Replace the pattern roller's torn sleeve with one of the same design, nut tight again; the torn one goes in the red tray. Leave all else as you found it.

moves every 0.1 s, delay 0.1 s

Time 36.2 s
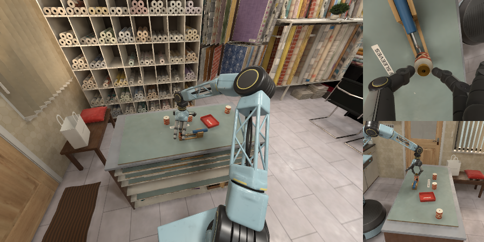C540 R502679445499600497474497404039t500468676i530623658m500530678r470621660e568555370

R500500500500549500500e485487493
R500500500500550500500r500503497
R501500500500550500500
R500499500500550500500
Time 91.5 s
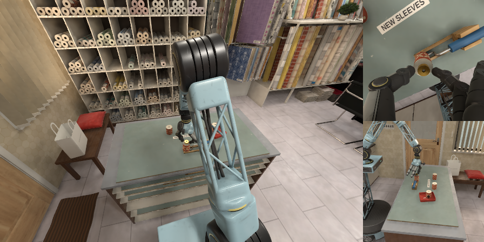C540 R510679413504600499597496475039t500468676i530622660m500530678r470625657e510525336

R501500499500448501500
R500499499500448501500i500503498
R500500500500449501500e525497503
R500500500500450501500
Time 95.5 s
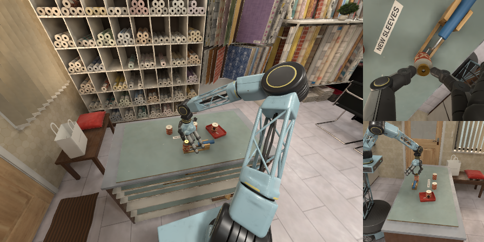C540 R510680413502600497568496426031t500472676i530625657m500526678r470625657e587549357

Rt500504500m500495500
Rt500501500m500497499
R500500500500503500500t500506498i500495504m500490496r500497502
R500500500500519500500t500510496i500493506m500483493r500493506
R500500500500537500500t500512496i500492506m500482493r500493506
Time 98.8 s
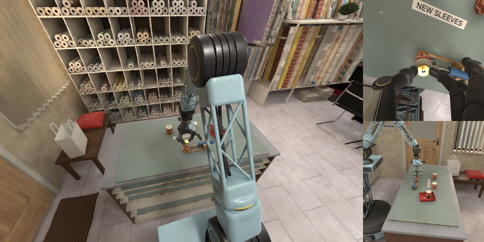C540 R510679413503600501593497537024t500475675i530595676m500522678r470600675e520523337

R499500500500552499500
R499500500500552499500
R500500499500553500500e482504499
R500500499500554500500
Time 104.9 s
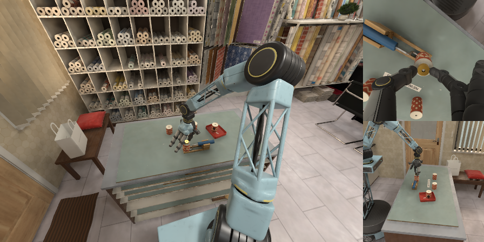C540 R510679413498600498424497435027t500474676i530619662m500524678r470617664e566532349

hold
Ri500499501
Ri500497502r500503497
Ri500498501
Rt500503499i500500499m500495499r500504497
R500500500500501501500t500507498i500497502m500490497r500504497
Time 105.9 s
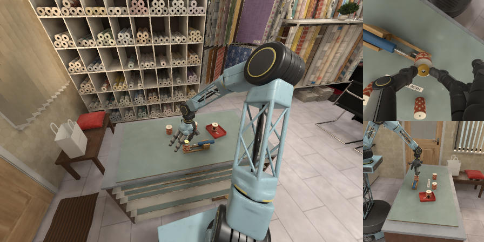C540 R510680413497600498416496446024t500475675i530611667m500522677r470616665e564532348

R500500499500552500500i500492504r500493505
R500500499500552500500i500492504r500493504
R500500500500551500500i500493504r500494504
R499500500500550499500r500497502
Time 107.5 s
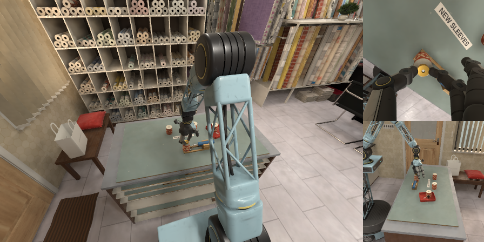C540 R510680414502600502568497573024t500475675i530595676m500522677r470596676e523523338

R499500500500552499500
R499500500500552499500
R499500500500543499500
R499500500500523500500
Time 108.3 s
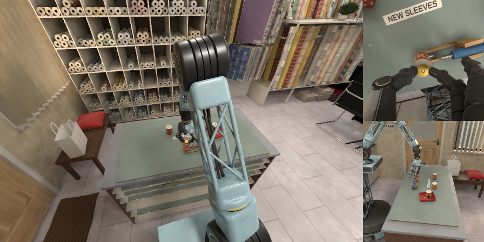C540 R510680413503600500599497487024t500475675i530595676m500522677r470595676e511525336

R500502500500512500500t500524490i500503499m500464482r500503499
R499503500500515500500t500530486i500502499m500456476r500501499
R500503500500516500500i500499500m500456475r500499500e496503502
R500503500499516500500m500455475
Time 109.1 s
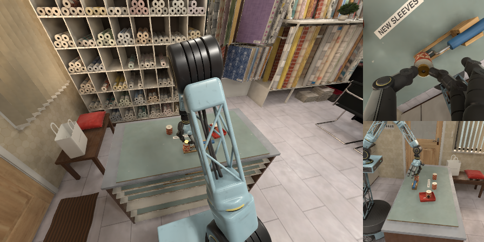C540 R510680413503600498588497453022t500477675i530595676m500522677r470596676e507526336

R500502500500516500500
R500502500500514500500
R501502500500512500500
R500502500500510500500
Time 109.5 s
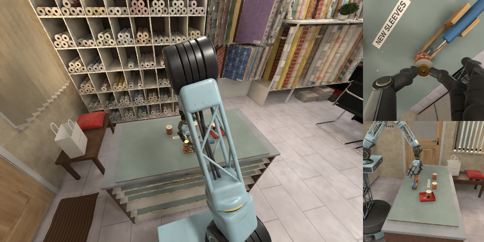C540 R510680413502600498576497436022t500477675i530595676m500522677r470595676e505527336

R500502500500508500500
R501502500500505500500
R501502500500503500500
R501502500500502500500
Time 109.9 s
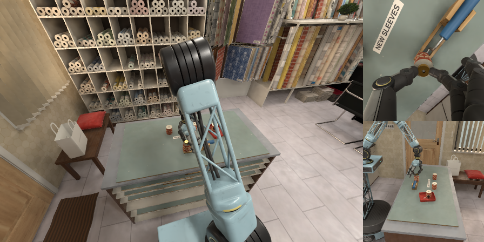C540 R510680413502600497569497428022t500477675i530595676m500522677r470595676e504527336

R500502500500503500500
hold
R500502500500503500500
hold
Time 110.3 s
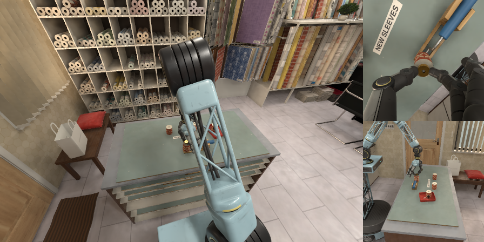C540 R510680413502600497568497427022t500477675i530595676m500522677r470595676e503527336

R501502500500502500500
R501502500500502500500
hold
R500502500500503500500
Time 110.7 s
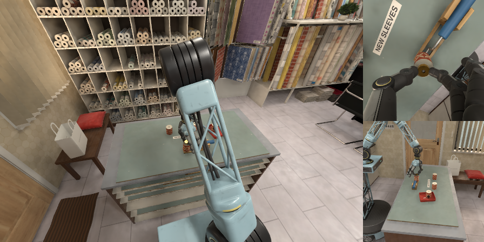C540 R510680413502600497567496426022t500476675i530595676m500521677r470595676e503527335

hold
hold
R501502500500497500500t500522491m500465483
R500501500500493500500t500508498m500487496
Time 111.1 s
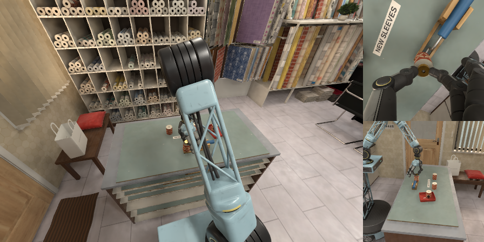C540 R510680413502600497565496424022t500477675i530595676m500522677r470595676e503527335

R500501500500491500500t500499500m500500501
R500500500500492501500m500501500
R501500500500494501500t500499500
Rm500500499
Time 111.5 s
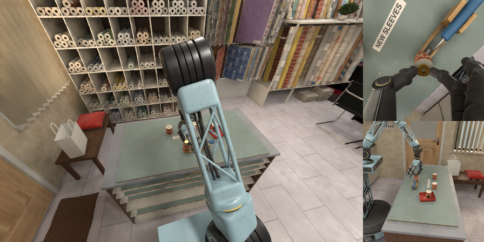C540 R510680413503600498574496432026t500475675i530595676m500524678r470595676e504527335

R500500500t500497500i500502499m500502500r500502499
Rt500492500i500511495m500507500r500511494
R500499500t500487500i500516491m500512500r500517491
R500498500t500487500i500520488m500513500r500516490
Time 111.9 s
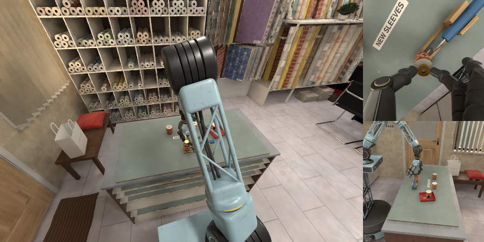C540 R510680413502600498575497434032t500472675i530598674m500526677r470598675e505527335

R500493500500499500500t500487500i500518488m500512500r500516489
R500488500500497500500t500488501i500513490m500511501r500513490
R500479500500493500500t500492501i500507494r500510492
R501472498500490500500i500504497m500504500
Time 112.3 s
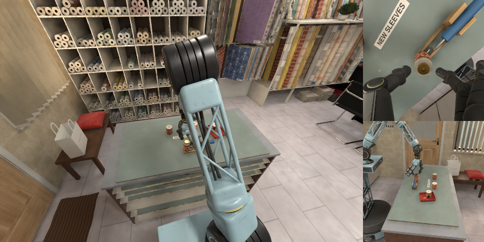C540 R510678413502600498576497436061t500457676i530620661m500541678r470619662e505526334

R502467493500487500500t500498500
R503466488500485500500i500501499
R505466482500484500500r500501499
R506468478499484500500
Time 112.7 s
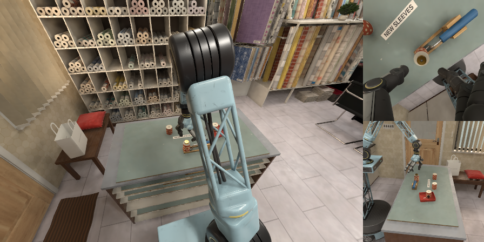C540 R510665411503600498586497450069t500452676i530624657m500545678r470624658e511519325

R505473478499487500500
R504480482500491500500
R502489489500495500500
hold
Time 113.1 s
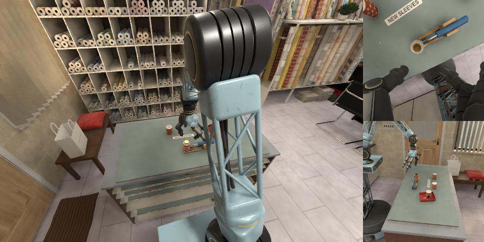C540 R512654402503600499594497467070t500452676i530624657m500545678r470624657e518512313

hold
hold
hold
hold
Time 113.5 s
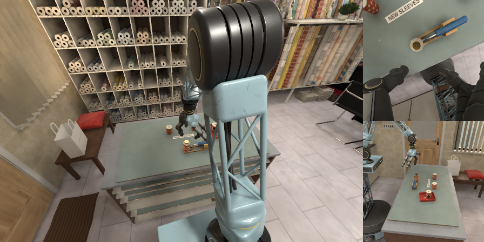C540 R513653401503600499595497469070t500452676i530624657m500545678r470625657e519512311

hold
hold
hold
hold
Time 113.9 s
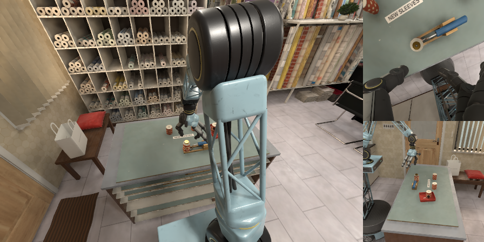C540 R513653401503600499595497468070t500452676i530624657m500545678r470625657e519512312

hold
hold
hold
hold
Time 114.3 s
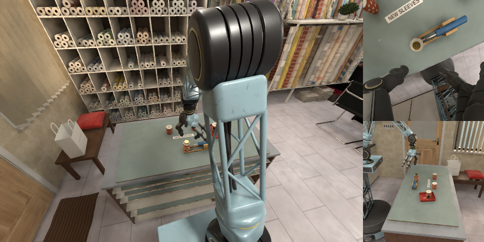C540 R513653401503600499595497468070t500452676i530624657m500545678r470625657e519512312

done
